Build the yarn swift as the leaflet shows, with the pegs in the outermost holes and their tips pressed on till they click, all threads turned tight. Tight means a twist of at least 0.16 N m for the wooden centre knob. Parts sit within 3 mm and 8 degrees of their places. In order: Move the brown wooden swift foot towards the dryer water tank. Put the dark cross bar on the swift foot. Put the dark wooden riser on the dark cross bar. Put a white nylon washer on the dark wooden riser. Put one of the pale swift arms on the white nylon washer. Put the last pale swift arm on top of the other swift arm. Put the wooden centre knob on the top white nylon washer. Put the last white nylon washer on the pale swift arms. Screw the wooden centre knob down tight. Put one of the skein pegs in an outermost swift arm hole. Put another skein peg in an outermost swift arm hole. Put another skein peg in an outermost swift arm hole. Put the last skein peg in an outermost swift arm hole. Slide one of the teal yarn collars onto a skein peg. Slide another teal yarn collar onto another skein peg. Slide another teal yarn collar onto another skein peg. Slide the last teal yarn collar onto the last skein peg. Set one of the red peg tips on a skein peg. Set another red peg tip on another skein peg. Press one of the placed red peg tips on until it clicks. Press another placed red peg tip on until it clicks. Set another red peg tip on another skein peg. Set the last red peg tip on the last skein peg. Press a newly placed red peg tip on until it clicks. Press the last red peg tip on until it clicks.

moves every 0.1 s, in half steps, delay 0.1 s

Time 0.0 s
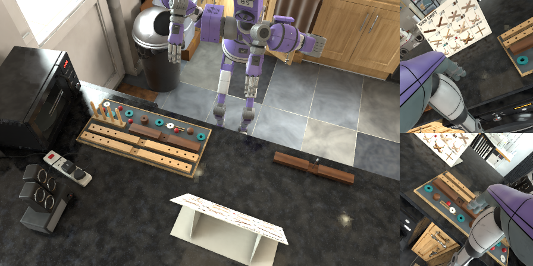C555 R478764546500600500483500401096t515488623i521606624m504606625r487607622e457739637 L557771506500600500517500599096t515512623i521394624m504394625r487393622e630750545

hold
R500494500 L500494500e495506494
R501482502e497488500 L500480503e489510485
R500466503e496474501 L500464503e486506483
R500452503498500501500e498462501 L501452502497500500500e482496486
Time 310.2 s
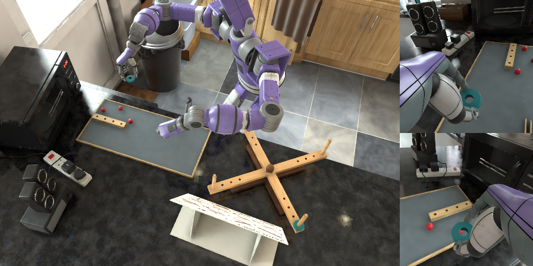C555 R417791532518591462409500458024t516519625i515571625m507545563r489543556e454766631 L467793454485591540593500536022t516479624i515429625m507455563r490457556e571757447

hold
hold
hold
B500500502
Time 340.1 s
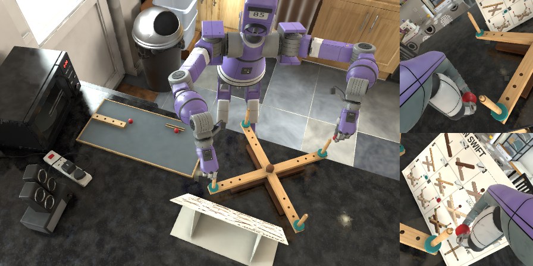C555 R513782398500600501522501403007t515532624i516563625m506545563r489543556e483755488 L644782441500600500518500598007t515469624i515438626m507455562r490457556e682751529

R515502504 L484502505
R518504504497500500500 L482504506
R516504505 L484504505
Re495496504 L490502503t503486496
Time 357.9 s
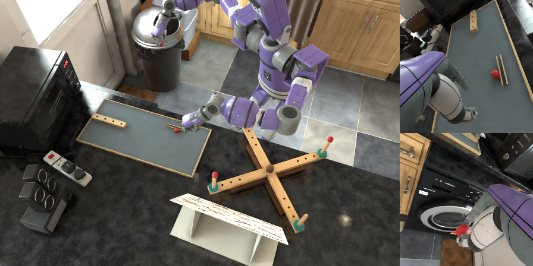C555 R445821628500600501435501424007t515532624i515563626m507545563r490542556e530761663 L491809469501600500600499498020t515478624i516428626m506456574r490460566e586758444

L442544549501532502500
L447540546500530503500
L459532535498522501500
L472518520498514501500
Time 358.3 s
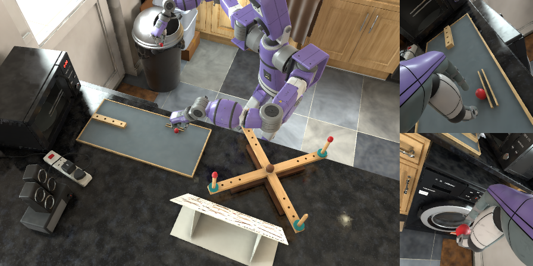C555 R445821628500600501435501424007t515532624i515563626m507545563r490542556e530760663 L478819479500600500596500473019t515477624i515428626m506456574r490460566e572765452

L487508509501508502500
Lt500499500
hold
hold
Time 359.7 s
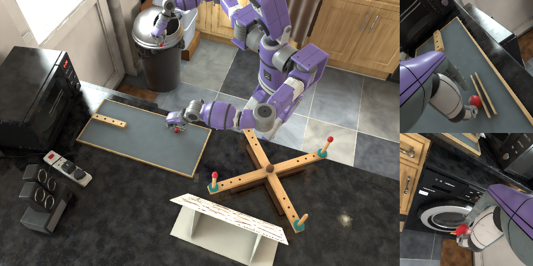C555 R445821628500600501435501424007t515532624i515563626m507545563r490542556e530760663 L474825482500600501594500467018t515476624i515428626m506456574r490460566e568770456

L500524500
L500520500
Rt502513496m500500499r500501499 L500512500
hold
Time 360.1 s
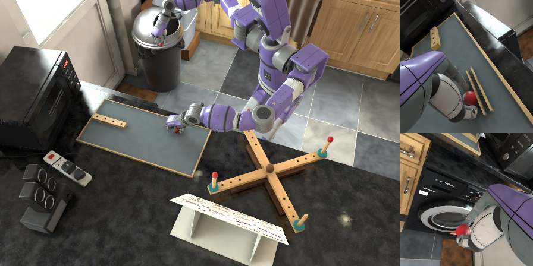C555 R445821628500600501435501424007t515532624i515563626m507545563r490542556e530760663 L474830482500600501594500467018t515476624i515428626m506456574r490460566e568773456

hold
Lt500498500i500503500
Lt500496500i500505500
Lt500496500
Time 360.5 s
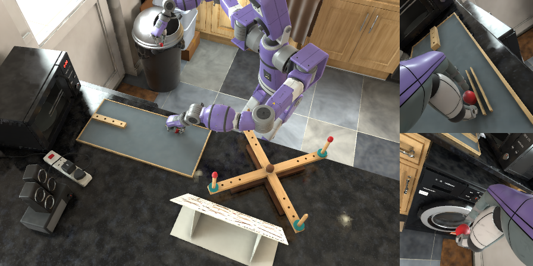C555 R445821628500600501435501424007t516532624i515563626m507545562r490543555e530760663 L474830482500600501594500467017t515475624i516429626m506456574r490460566e568773456

Lt500496500i500505500
Lt500496500i500505500
Lt500496500i500505500
Li500506500
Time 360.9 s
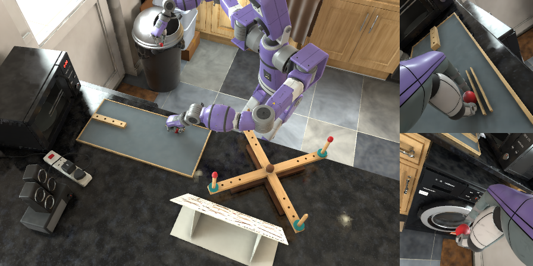C555 R445821628500600501435501424007t516532624i515563626m507545562r490543555e530760663 L474830482500600501594500467009t515470624i516435626m506456574r490460566e568773456

Lt500498499i500504498
Lt500493498i501509497m500500498r500500498
Lt501487496i502514495m500500497r500500497
Lt501485496
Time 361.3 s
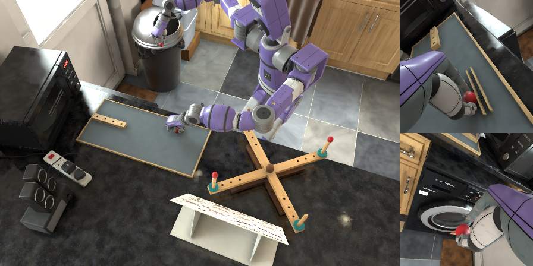C555 R445821628500600501435501424007t516532624i515563626m507545562r490543555e530760663 L474830482500600501594500467008t515470624i516438625m506456573r490460565e568773456

Li502513496m500500497r500500497
Li502513496m500500497r500500497
Li502514496m500500497
Lt502486496m500500497r500500497
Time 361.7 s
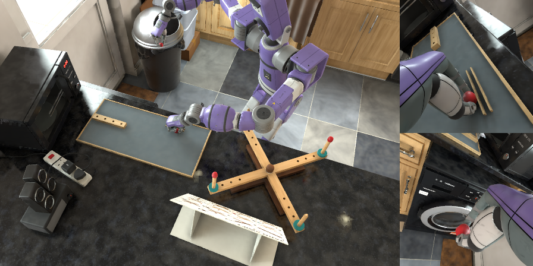C555 R445821628500600501435501424007t516532624i515563626m507545562r490543555e530760663 L474830482500600501594500467007t515469624i516438625m506456570r490460561e568773456

R500498497 L500498500
R504496485 L500492500m500500497r500499497
R509492469t500513496 L502482499499498498500e502480496
R516484444 L513470488499496498500i502514495m500500497r500499498
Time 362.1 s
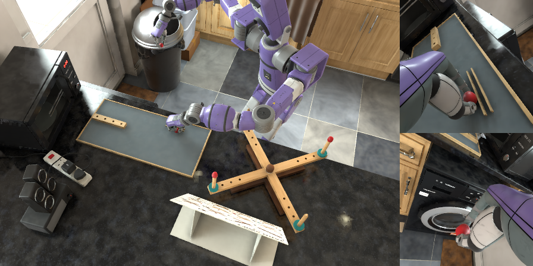C555 R446820626500600501435501424007t516532624i515563626m507545562r490543555e530760663 L474829482500600500594500467007t515469624i515438626m506456566r490459558e568773456

R523478422 L527462473500492500500
R528474406500498500500 L548462453500486500500m500499498r500499499
R527472401 L563466437500482500500
R527474401 L571470431500480500500e579474453
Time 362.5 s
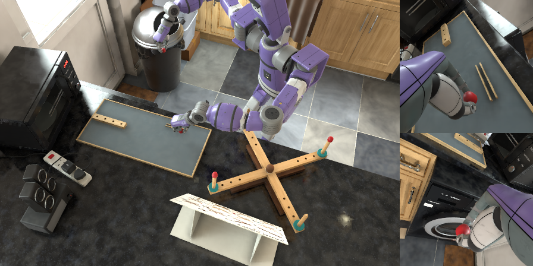C555 R451815608500600501435501424007t516532624i515563626m507545562r490543555e529757662 L482821474500600500597500475007t515469624i515438625m506455564r490458556e574767451

R529474403497498500500 L573472430500480500500e581474459
R529474403e468506486 L573474430502480499500e581480466
R529472400e460508482 L573472427502480499500
R527472401e448512473 L573472427502480499500
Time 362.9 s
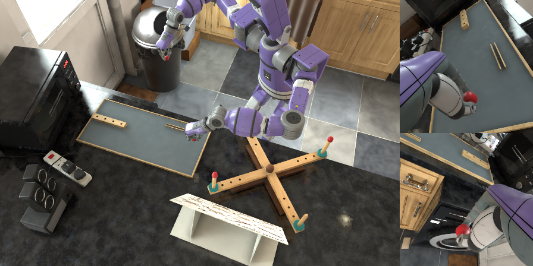C555 R457809586500600500436500423007t516532624i515563626m507545562r490543555e524756660 L498815459499600500600501490008t515469624i515438625m506455563r490458556e593762441

R527474404 L572472428499480498500
R527474401500498500500 L573472427499480498500
R529476403 L573474430502480499500
R529472403 L573472427502480499500
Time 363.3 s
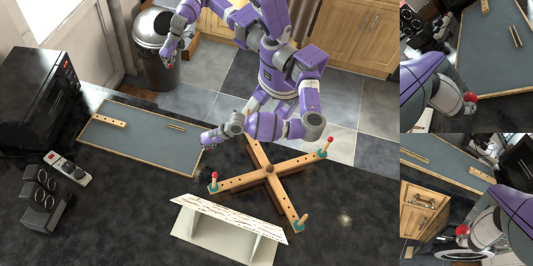C555 R464803565500600501437501423007t516532624i515563626m507545562r490543555e511759653 L514809443500600500600500506008t515469624i515438625m506455563r490458556e611759437

R529472403 L573472427499480498500
R529474403498498501500 L572474428499480498500e567492504
R533474405 L573472427500478500500e565488508
R544476414 L575472429500478500500
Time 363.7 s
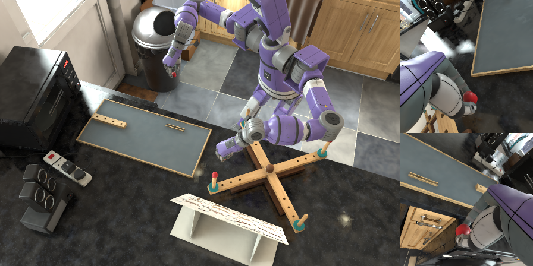C555 R470798543500600500437500422007t516532624i515563626m507545562r490543555e496762638 L531803427500600500598500521008t515469624i515438625m506455563r490458556e627758437

R557476422 L575470426500480500500
R569482435500498500500 L573478430500480497500
R583482440 L573472427499480498500
R587484447t499513496i502485495e469486416 L570472430500480500500
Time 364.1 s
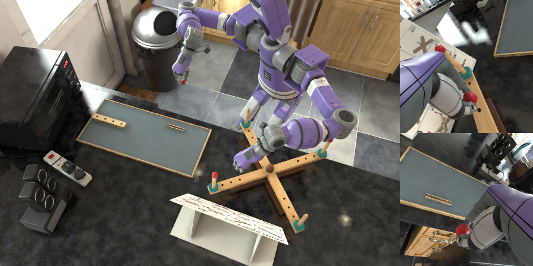C555 R484793527500600500438500422007t516532624i515563626m507545562r490543555e485763621 L547797411500600500593500537008t515469624i515438625m506455563r490458556e640758440

R589482446 L573470427500478500500
R589482446502498499500 L575472429500480500500e530496511
R589482446 L575472426499480498500e524490510
R589484446 L573472427499478498500
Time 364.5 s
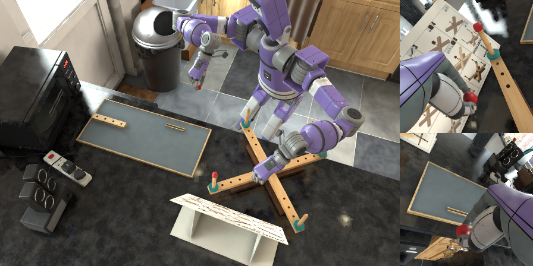C555 R504789515500600500438500421007t515532624i515563626m507545562r490543555e479760600 L563790395499600500586500551008t515469624i515438625m506455563r490458556e647758442

R589484446 L572472428500478500500
R591484444499498498500e517458387 L575472426500480500500
R589484446e529440397 L576474428499480498500
R586482448500498500500e539428407 L573472430499480498500
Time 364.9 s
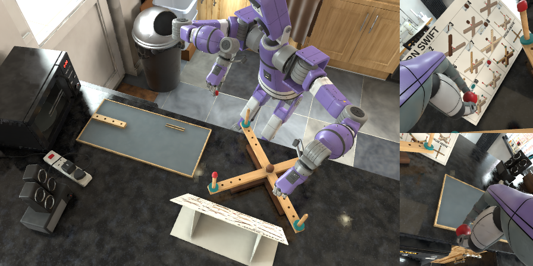C555 R523785503500600500439500421007t514532624i515563626m507545562r490543555e481753574 L580784379500600501577500564008t515469624i515438625m506455563r490458556e650757444

R586482448e548438409 L570472430499480498500
R587484447e557442412 L568476431499478498500
R586484445t502513496e565444419 L567480432499480498500
R575490453e561460434 L556494445499484498500
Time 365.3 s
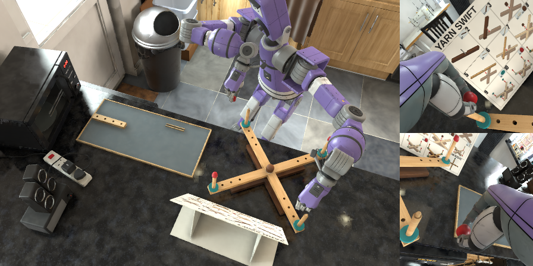C555 R543782492500600501440500420007t514532624i515563626m507545562r490543555e491739553 L596779364500600501566499575008t515469624i515438625m506455563r490458556e647754442

R559500465e548472453 L539510462497488500500
R535508480499498498500e532476477 L519520479
R516504491e516478495 L506512491
R504508499 L500512500
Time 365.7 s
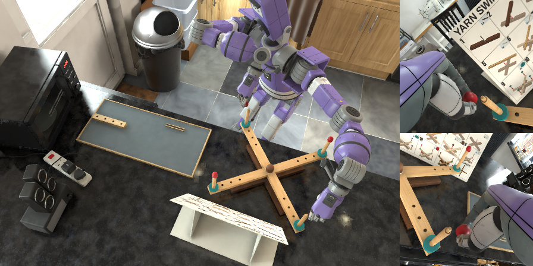C555 R554781485500600500440500420007t515531624i515562626m507545562r490543555e502731543 L603780357500600500561500580008t515469624i515438625m506455563r490458556e643753441

R500504500 L498506501
hold
Lt500485495i502513496m500500499r500499499
hold
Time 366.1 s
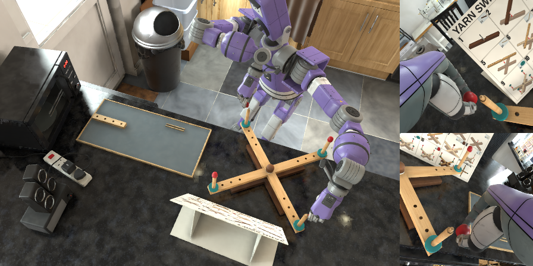C555 R554782485500600500440500420007t515531624i515562626m507545562r490543555e503730542 L603782357500600500561500579008t515469624i515438625m506455563r490458556e643754441

hold
hold
L500502500
Lt502486496
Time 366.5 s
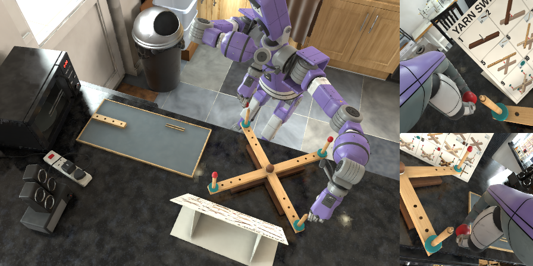C555 R554782485500600500440500420007t515531624i515562626m507545562r490543555e503730542 L603782357500600500561500579007t514469624i515438626m506455563r490457555e643754441

hold
hold
R506502495 L495502506
R512502489 L488504511
R515502487501500502500 L485504511
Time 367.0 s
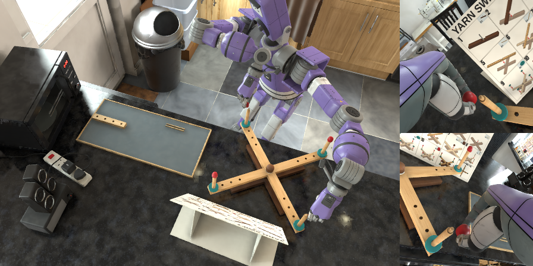C555 R554782484500600500440500420007t515531624i515562626m507545562r490543555e503730542 L603782357500600500561500579007t514469624i515438626m506455563r490457555e644754442

R515502489 L487504509503500500500
R508502494 L492502506
Lt503486496
hold
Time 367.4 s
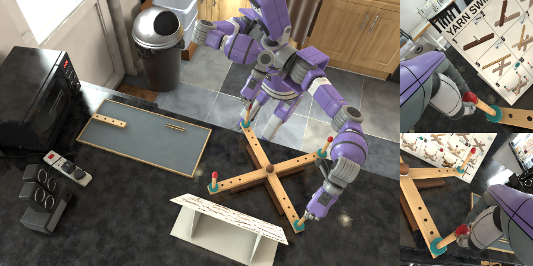C555 R557783482500600501440500420007t515531624i515562626m507545562r490543555e506730539 L600783359500600501561499580007t514469624i515438626m506455563r490457555e645755442

R500500500
hold
R500502500 L501500502
L501502502498500501500
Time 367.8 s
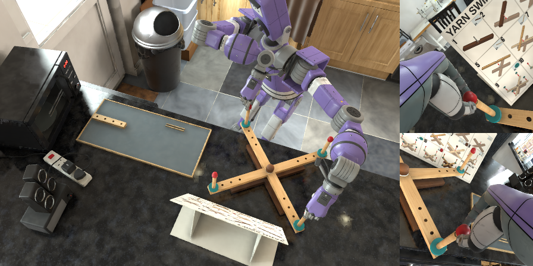C555 R557783482500600500440500420007t515531624i515562626m507545562r490543555e506730539 L600783359500600501561499580007t515469624i515438626m506455563r490457555e645755442

R500504500 L500506500
R500508500 L499508498
R500510500 L499508498
R500508500 L500510500
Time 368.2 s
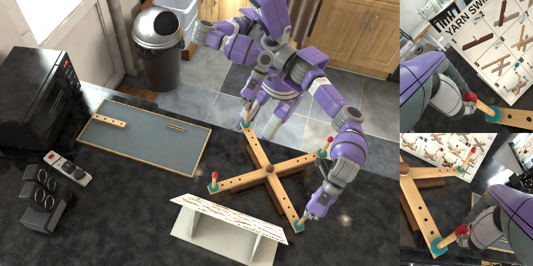C555 R557784482500600500440500420007t515531624i515562626m507545562r490543555e506731539 L600784359500600500561500580007t515469624i515438626m506455563r490457555e646755442

R500508500 L500510500
R500510500 L500508500
L500506500
hold
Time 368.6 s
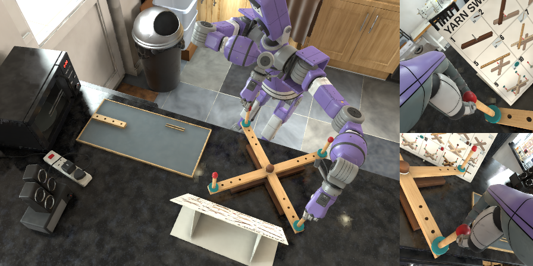C555 R557786482500600500440500420007t515531624i515562625m507545562r490543555e506731538 L600785359499600500561500580007t515469624i515438626m506455563r490457555e646756442

hold
hold
hold
hold
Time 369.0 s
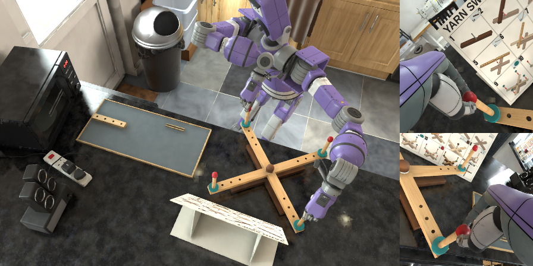C555 R557786482500600500440500420007t515531624i515562625m507545562r490543555e506732538 L600786359500600500561500580007t515469624i515438626m506455563r490457555e646756442

L500500500
Rt501512497i502487496 Lt501487496i502512496
Rt500506499i501494499 Lt501494499i501506499
Rt500499500i500501500 Lt500501500i500499500
hold
Rt500498500i500501500 Lt500502500i500499500
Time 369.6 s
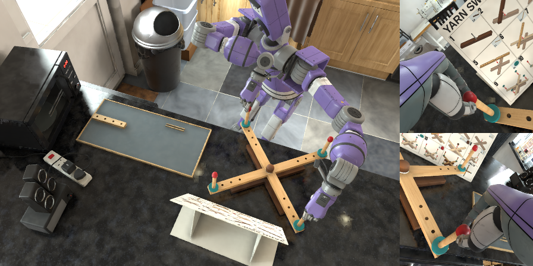C555 R557786482500600500440500420009t515531624i515563626m507545562r490543555e506732538 L600786359499600500561500580008t515469624i515437626m506455563r490457555e646756442

Rt500498500i500502500 Lt500502500i500498500
Rt500496500i500504500 Lt500504500i499496500
Rt500494500i500506500m500499505r500498504 Lt500506500i499493499m500501505r500502504
Rt500496500m500499506r500497506 Lt500504500i500495499m500501504r500503506
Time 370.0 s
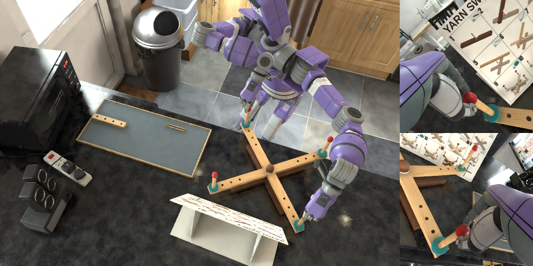C555 R557786482500600500440500420013t515528624i515566626m507545562r490543555e506732538 L600786359499600500561500580013t515472624i515434626m506455563r490457555e646756442

Rm500500506r500497507 Lm500501508r500502508
Rt500499500m499500506r500499506 Lm500500505
Rm499500505r500500504 Lm500500506r500500505
Rm500500502r500500503 Lm500501503
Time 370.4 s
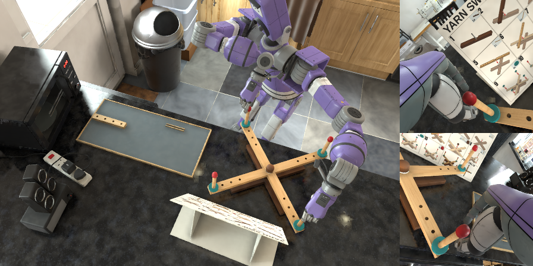C555 R557786482500600500440500420019t515524624i515571626m507544569r490540563e506732538 L600786359499600500561500580018t515476624i515429625m506456570r490459563e646756442

Rm500500502 Lm500500502
Lm500500502
hold
Rm500500501
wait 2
R500492500 L500492500
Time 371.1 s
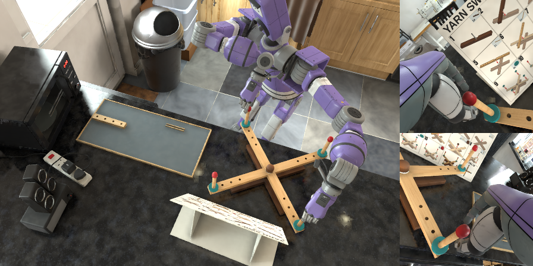C555 R557786482500600500440500420019t515523624i515571626m506544573r490540566e506732538 L600786359499600500561500580018t515476624i515429625m506457574r490460566e646756442

R503482500t500501500i500497500 L500482500t500499500
R503476500t500505500i500493500 L500476503t500495500i500504500
R501476502 L500476503
R500482500t500505500i500493499 L500484500t500496500
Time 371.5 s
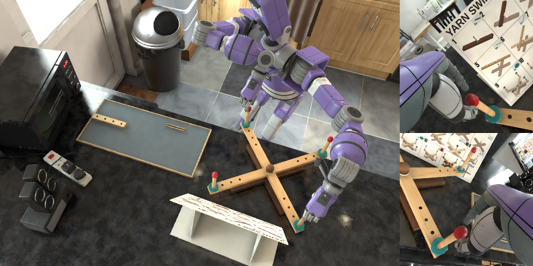C555 R557783482500600500440500420017t515525624i515569626m506544574r490540566e506730539 L600783359499600500561500580017t515475624i515430625m506457574r490460566e646755442

Rt500505500i500493500 L500494500t500496500i500504500
Rt500504500i501493500 Lt500496500
Rt500504500i501494500 Li500504500
Rt500505500i501493500 Lt500497500i500504500
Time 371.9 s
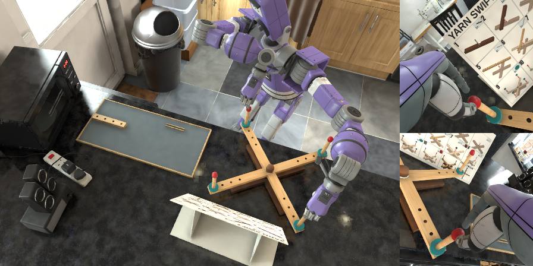C555 R557781482500600500440500420006t515531624i516560626m506544574r490540566e506729539 L600781360499600500561500580009t515470624i515435625m506457574r490460566e645754442

Rt500505500i501494500 Lt500496500i500504500
Rt500505500i501494499 Li500504500
Rt500505500i500496499 Lt500496500i500504500
Rt500505500 Lt500496500i500504500
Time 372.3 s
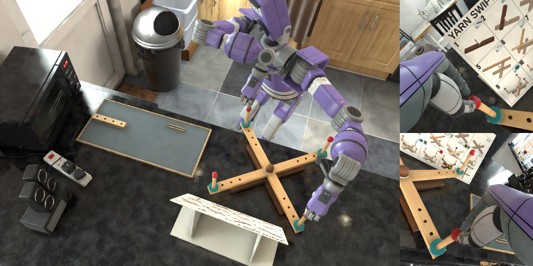C555 R557781482500600500440500420000t515536625i517552626m506544574r490540566e506729539 L600781360499600500561500580003t515465624i516439625m506457574r490460566e645754442

R500502500t500505500 L500502500t500496500i501504500
R500506500t500503499i501496499 L500504500t500496500i501505500
R500508500t501508497i502491497m500499499r500500499 L500506500t500496500i501505500
R500508500t500505498i501494498m500500497r500500497 L500508500t500496500i500505500
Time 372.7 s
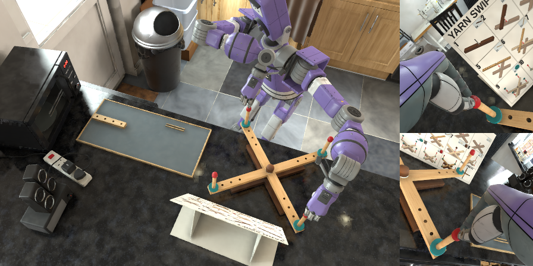C555 R557781482500600500440500420000t515540625i517552626m506544574r490540566e506730539 L600781360500600500561500580000t515461624i516444625m506457574r490460566e645755442

R500508500 L500510500t500499500i500502500
R500510500t501507498i501492497m500500497r500500497 L502512499t501493498i501507498m500500499r500500499
R500514500500500500500t501508497m500500498r500501498 L502514499500500497500t501487495i502512495m500500497r500500497
R499518498m500500498 L500518497t501491497i502508497
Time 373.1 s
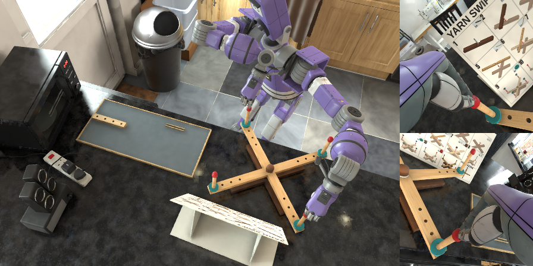C555 R557782482500600500440500420000t515540625i517550625m506544571r490540563e506730539 L600782360499600500561501580000t515459625i516447626m506457574r490459566e646755442

R499520498r500501499 L500522497i501507497m500500497r500500497
R500522500502500499500m500500499 L503526498m500500497r500500497
R500524500i501492497 L505530496m500500497r500499498
R499500496503500500500 L499504496500500500500
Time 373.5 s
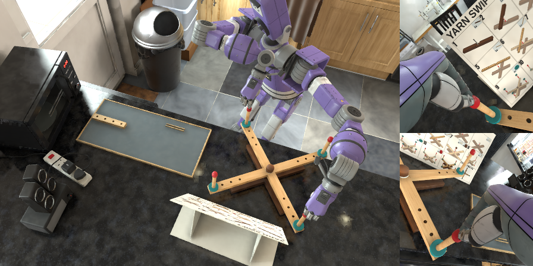C555 R557783482500600498440499420000t515539624i517550625m506544569r490541561e506731539 L599782360499600499561502579000t515458624i516447625m506457570r490459562e646755442

R499502496 L500502493502500499500
hold
Rr500500499 L501504502
hold
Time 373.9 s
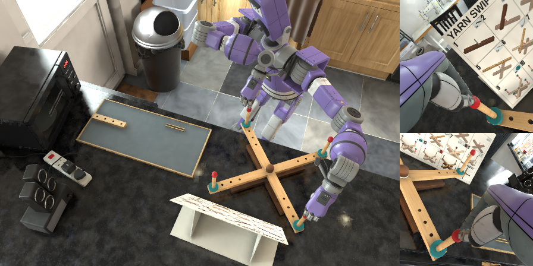C555 R557782482500600499440499420000t515539624i517550625m506544569r490541561e506731539 L599782359499600499561501579000t515458624i516447625m506457569r490459561e645755442

hold
R500494500 L500496497t501492497i502509497m500500499r500500499
R501482502t501508498 L502484499
R500458500t500501499i500501500m500500501r500500502 L507464507t500500499i500501499m500500501r500500501
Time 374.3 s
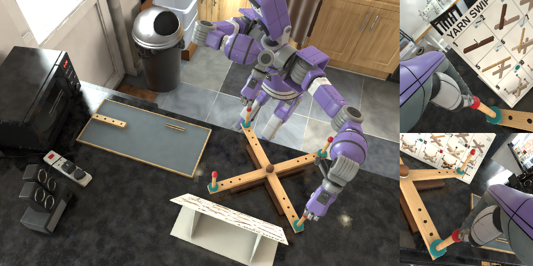C555 R557782482500600500440500420000t515539624i517550625m506544569r490541560e506730539 L599782359499600499561501580000t515458624i516447625m506457568r490459561e645755442

R500436500t500488501i498516502m500500504r500499504e506468515 L517448517t500515501i498487501m500500504r500501504
R501422502t500478500i498525501m500500505r500499505e515440531 L537442530t500524501i498477500m500500506r500501505
R500416500t500479500i498524500m500500505r500499504e519438533 L550440543t500523500i498478500m500500502r500501504
R501434502m500500502 L557444545t500514500m500500502
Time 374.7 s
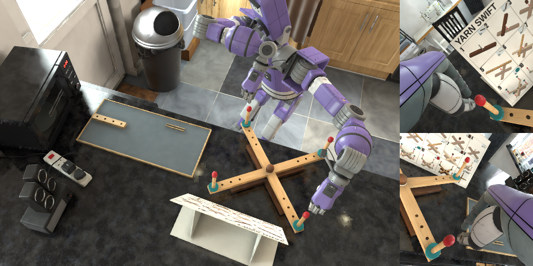C555 R557769482500600499440499420008t515530625i515562627m506544572r490540564e508722543 L604771363499600499561501579007t515469625i516437626m507457572r490459564e648753443

R500456500i500506499r500500501 L554448545i500495500m500500502r500500501
R499478498 L541462532
L526474523
L513488511
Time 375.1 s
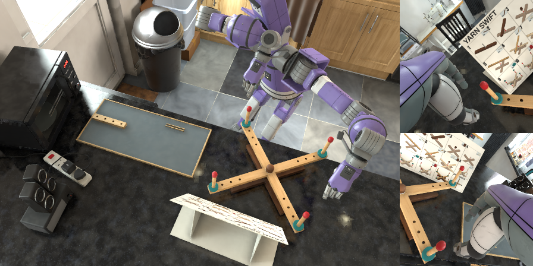C555 R557758482500600500440500420028t515517624i515577625m506544574r490540566e510717546 L615760372499600499561502579028t515483625i515423626m507457574r490460566e656753447

L504498502
L500500500
hold
hold
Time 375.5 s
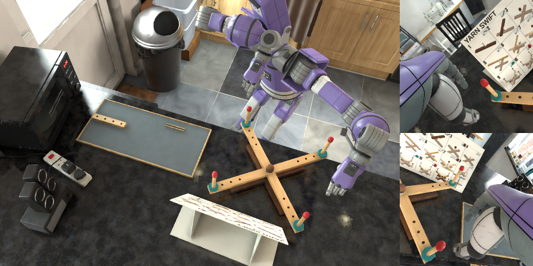C555 R557758482500600500440499420029t515517624i515577625m506544574r490540566e510717546 L617759373499600499561501579028t515483625i515423626m507457575r490460566e656753447

hold
hold
hold
hold
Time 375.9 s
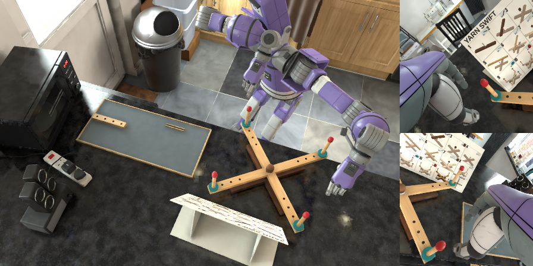C555 R557758482500600500440499420029t515517624i515577625m506544574r490540566e510717546 L617759373499600499561501579028t515483625i515423626m507457575r490460566e656753447

hold
